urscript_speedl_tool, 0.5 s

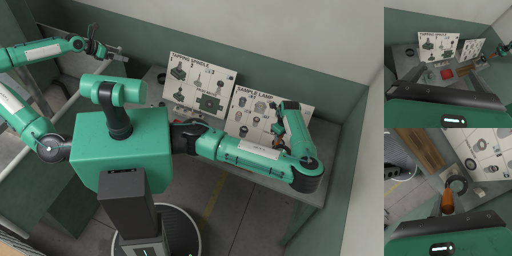R 402 1194 812, 1 100 -1, 76 0 65, 25. L -334 937 1098, 76 58 31, 53 -27 -80, 110. Base. Camera 2283, -1 81 59, 100 1 0

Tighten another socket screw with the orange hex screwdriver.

speedl(in_tool([0.000, -0.002, 0.001, 0.00, 0.01, -2.06]), a=5) # right
rq_move(255) # right
speedl(in_tool([0.000, 0.000, 0.000, 0.00, 0.00, 0.00]), a=5) # left
rq_move(0) # left
set_base([0.000, 0.000, 0.000])
